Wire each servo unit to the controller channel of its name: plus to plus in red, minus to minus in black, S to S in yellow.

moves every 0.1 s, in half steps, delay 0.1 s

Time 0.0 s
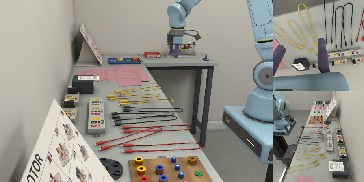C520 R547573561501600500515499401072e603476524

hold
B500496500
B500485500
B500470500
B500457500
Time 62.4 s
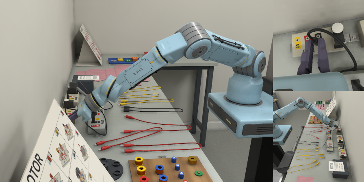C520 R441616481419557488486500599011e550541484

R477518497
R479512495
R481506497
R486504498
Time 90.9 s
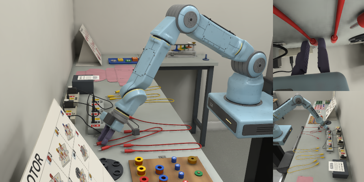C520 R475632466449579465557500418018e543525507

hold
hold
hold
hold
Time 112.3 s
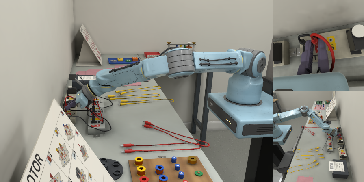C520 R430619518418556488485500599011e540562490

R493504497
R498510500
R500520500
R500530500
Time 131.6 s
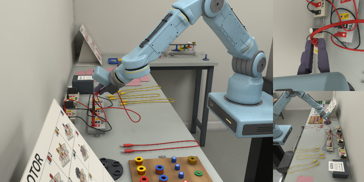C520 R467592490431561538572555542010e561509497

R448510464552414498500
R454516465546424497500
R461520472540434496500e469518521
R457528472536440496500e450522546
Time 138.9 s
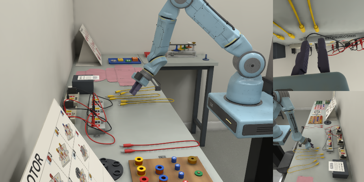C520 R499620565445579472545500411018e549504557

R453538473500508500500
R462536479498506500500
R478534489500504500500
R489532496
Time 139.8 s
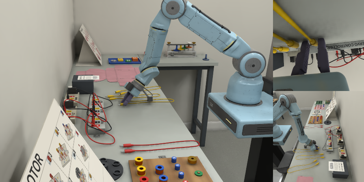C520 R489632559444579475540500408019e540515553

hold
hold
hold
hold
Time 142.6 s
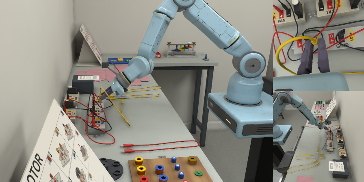C520 R467607510422562488483499599011e546507548

R496548490e467544511
R498528498e483526509
R500510500e494510503
R500504500500500500500e498504500
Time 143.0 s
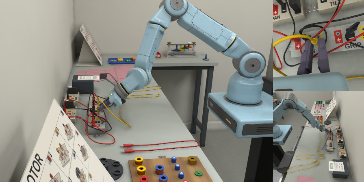C520 R466616508422562487484500599011e539517548

R500500500
hold
hold
hold
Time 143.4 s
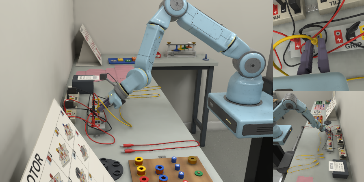C520 R466616508422562488484500599011e538517549

hold
hold
R498510500500502500500
R496520501
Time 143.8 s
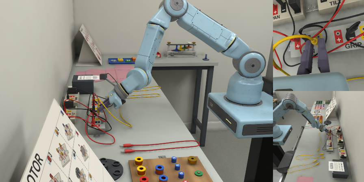C520 R466616508422562488485500599011e538517549

R494520499
R490510500
R486504498
R483502497
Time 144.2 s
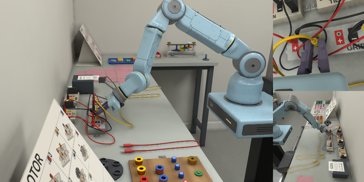C520 R464619508422562488485500599011e536520548

R483500497
R486500498
R492504499
R496506499
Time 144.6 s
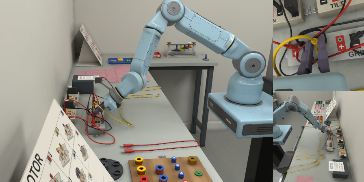C520 R461620507422562488485500599011e536522547

R498516500
R500524500
R500532500
R500534500
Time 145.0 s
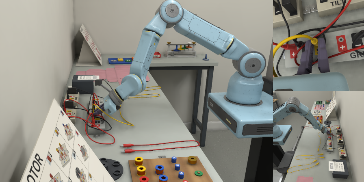C520 R461622507422561488485500599011e534524548

R500532500
hold
R500516500
R500512500
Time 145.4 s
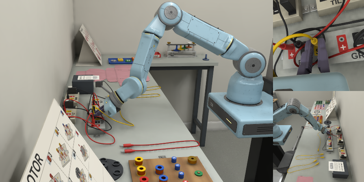C520 R461623507421560488485500599011e533526548

R500510500
hold
hold
R500510500502500498510
R500510500502500498507
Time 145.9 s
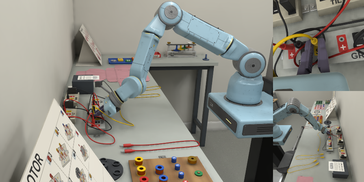C520 R461623507421560488485500599011e533526548

hold
hold
R504500497
R508494499
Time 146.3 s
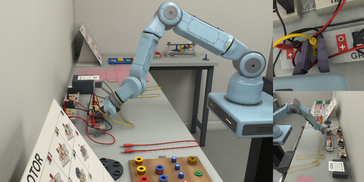C520 R461624508422561488485500599017e533526548

R516480502
R525464504
R530442514502498500500
R532420521506494497500
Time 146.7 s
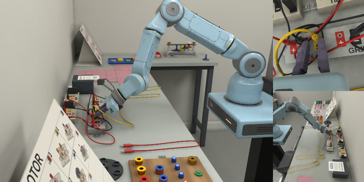C520 R464620508422561488485500599018e536521548

R534406537521478495500
R535412559547456489500
R534430578564440484500
R532454586572432481500
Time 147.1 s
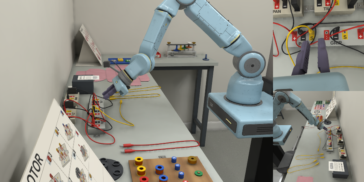C520 R471602516427567487468484593018e550502550

R523482583565442476500
R515500560550462472500
R511508547541474467500e503502427
R511510543539480466500e494512434
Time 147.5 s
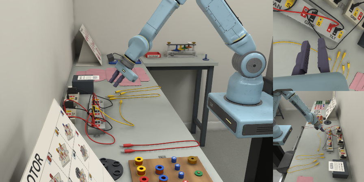C520 R477596533444583494430457557018e560493542

R512520553548478458500
R515528556557476451500
R516540562564474442500
R515552569569470437500
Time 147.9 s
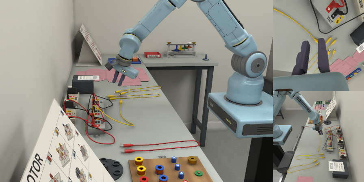C520 R480600544471594517411467530018e556498527

R509566561560474446500
R505580548543482463500
R503570530523492480500
R502550516
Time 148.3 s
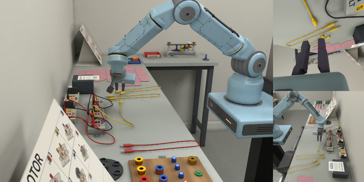C520 R482611555498587550400494505018e544518514

R501526504
R500510502
hold
hold
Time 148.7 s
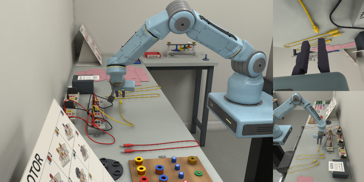C520 R483620559501583556400500503018e541524513

hold
R501516520500496500500
R502532542
R503538546500496500500
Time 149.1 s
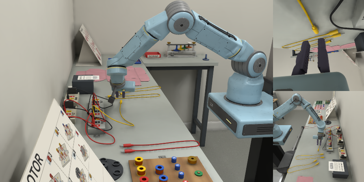C520 R483621560501583556400500502018e540524513

R501536534
R501534518500498500500
R499530508
R500518502
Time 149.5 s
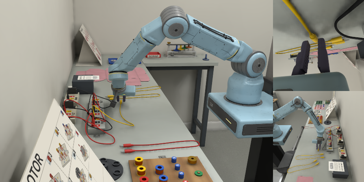C520 R483630568500583556400500499018e537529517

hold
hold
R500500500500500500482
hold
hold
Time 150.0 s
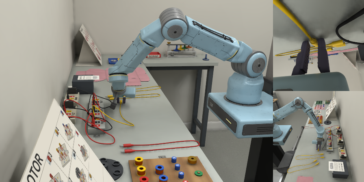C520 R483632568500583556400500500016e536531517

hold
hold
hold
R500486498
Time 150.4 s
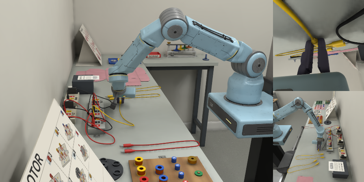C520 R483632568500583556400500500010e536531517

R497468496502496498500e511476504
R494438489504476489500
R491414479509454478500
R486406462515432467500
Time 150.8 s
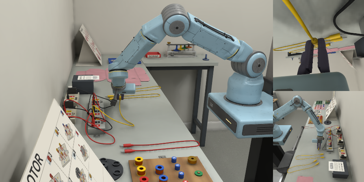C520 R482625567498582557400503492010e538525517

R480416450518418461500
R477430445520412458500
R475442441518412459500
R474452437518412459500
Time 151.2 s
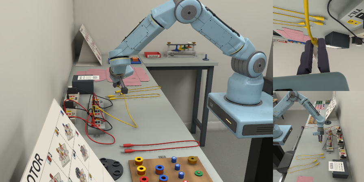C520 R478606557485577561426532441011e547513514

R474458435520410456500
R473466433520408456500
R474472435518410459500
R476478435518412459500
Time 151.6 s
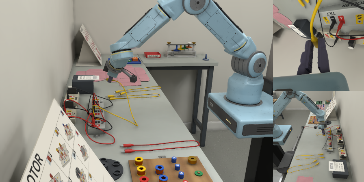C520 R473597543469577556492557418011e552507515

R475480433522412460500
R473484433533412467500
R472484434543412477500
R471486432550414486500
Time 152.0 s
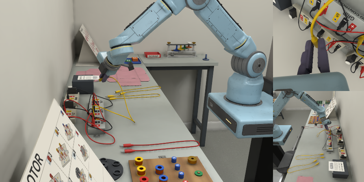C520 R467592529458578546557562447010e554504518

R471488432555416491500
R471492430558416495500e513512453
R469494428556418497500
R468498424556416495500
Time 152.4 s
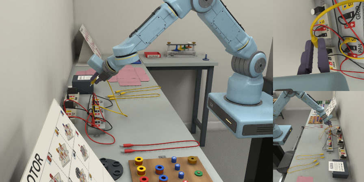C520 R461590514435564541575564518010e556506509

R470502422554418496500
R471508419554418496500
R471514415554420496500
R468524410554418496500
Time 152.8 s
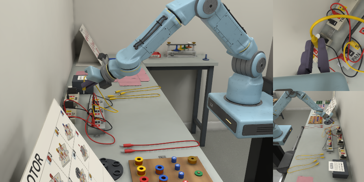C520 R454590497418554518544540581010e558510500

R465536404554418496500
R465554404540438498500
R468570410522464499500
R473580429510484498500
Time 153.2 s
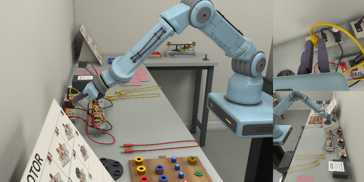C520 R447598477417555492493504600010e552519498

R481578456502496500500
R491556481
R495534493
R498514498
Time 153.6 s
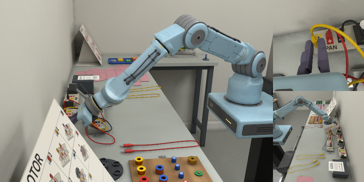C520 R444614466418556488485499599011e547535491

hold
hold
hold
R477506497
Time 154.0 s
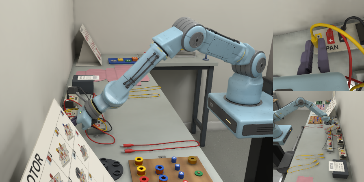C520 R443616465418556488485500599011e546536492

R457510495
R458516492
R475514494
R487514496
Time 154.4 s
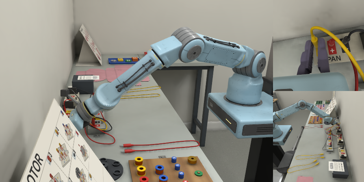C520 R436618465418556488486500599011e545545489

R496512499
R500510500
R500508502
R504508499
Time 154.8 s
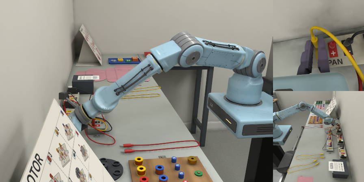C520 R435621464418556488486500599011e544549488

R506506499
R508506501
R510506500500498498500
R510508500
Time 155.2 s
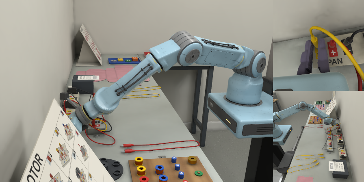C520 R435621464417555488486500599011e544548489

R510510500
R508514501
R504516499
R502518500
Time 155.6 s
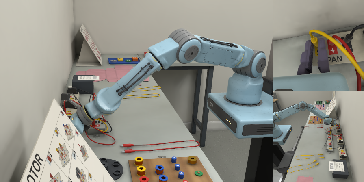C520 R437622464417555488485500599011e543547491

hold
R500514500
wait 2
R500514500502500498510
R500514500502500498507
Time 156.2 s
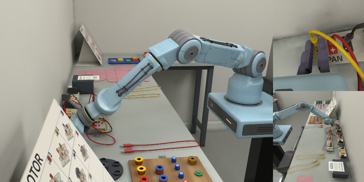C520 R437622464417555488485500599011e543547491

R500510500500500498500
R502500500
hold
R500494500
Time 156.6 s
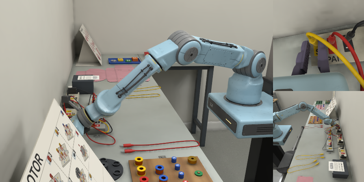C520 R437624465418556488485500599018e542548491

R500490500
hold
hold
R500500500500500500482
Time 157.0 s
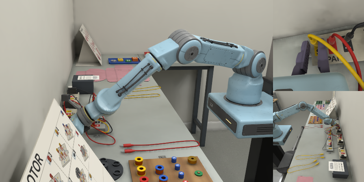C520 R437622465418556488485500599018e543547491

hold
hold
hold
hold
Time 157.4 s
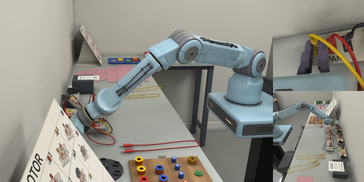C520 R437622465418556488485500599011e543547491

hold
hold
R500508500
R500516500
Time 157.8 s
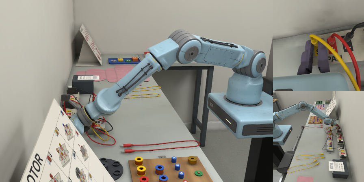C520 R437622465418556488485500599010e543547491

R500524500
R500530500
R500530500
R500520500
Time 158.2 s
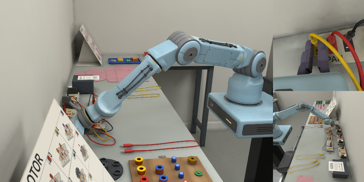C520 R437624465417554488485500599011e542548491

R500512500
R500506500
R500504500
hold
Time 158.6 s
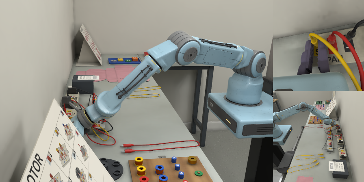C520 R437624465417555488485500599010e542548491

hold
R500504500500500498510
R500504500500500498508
hold
hold
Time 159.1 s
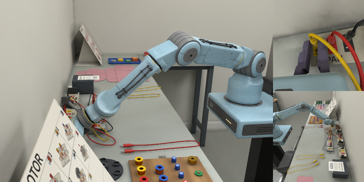C520 R437625465418556488485500599015e542549491

R504498499
R508492501
R517480503
R525464506
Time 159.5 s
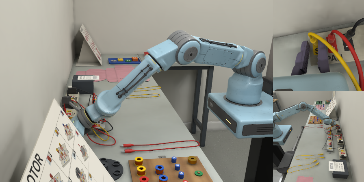C520 R437625465418556488485500599018e542547491

R529446516
R530428524
R535416543498504498500e529406530
R541412567491510493500e532394548
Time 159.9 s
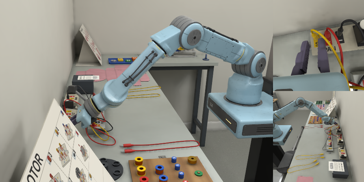C520 R443613468418556487485500599018e545533495

R546422590475522484500e530394566
R549438606457540470500e533406570
R549456608444552462500e537426553
R547468606437558459500e538442535
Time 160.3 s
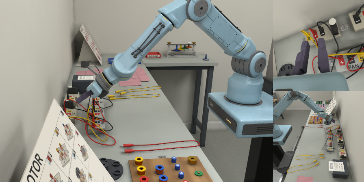C520 R453596485423563490503518598018e552511508

R544478604434560455500e530458522
R542486599432560456500e518470526
R538490591435560457500e506478540
R536496592435560457500e496482555
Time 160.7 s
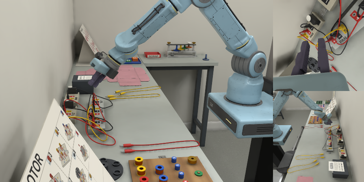C520 R463591507441579486552551568018e558500516

R534498590438564463500e494484564
R532502592443570472500e500482563
R531504594446576480500
R527508597451580483500
